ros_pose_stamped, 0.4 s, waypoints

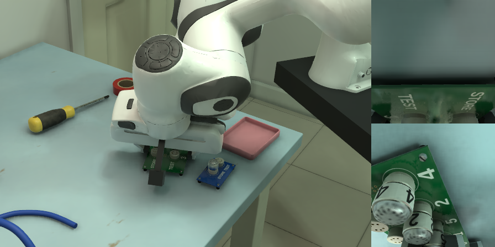R 605 -155 32, 22 18 -96, -60 80 1, 17. L 656 -99 15, -23 -37 -90, 84 -54 1, 74. Camera 980 660 595, -36 -77 -53, -92 40 4
right_pose: {position: {x: 0.6048, y: -0.1547, z: 0.0319}, orientation: {x: -0.312, y: 0.939, z: 0.051, w: 0.135}}
right_gripper: {position: 0.0175}
left_pose: {position: {x: 0.6564, y: -0.0993, z: 0.0155}, orientation: {x: 0.855, y: 0.469, z: -0.192, w: 0.110}}
left_gripper: {position: 0.0743}

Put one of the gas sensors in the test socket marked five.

right_pose: {position: {x: 0.6047, y: -0.1556, z: 0.0295}, orientation: {x: -0.311, y: 0.940, z: 0.051, w: 0.130}}
right_gripper: {position: 0.0000}
left_pose: {position: {x: 0.6563, y: -0.0993, z: 0.0125}, orientation: {x: 0.855, y: 0.469, z: -0.192, w: 0.109}}
left_gripper: {position: 0.0620}
